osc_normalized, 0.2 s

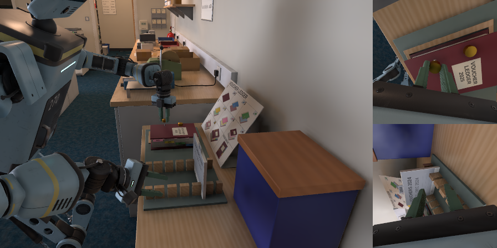R 455 -299 115, 81 32 -49, -36 -38 -85, 40. L 497 244 99, 0 0 -100, 84 -54 0, 23. Base. Camera 445 -911 591, 13 90 -41, 99 -14 1

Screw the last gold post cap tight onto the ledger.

[0.000, 0.000, 0.000, 0.000, 0.000, 0.000, 0.28, 0.000, 0.001, -0.034, 0.003, 0.001, 0.005, 1.00, 0.000, 0.000, 0.000]
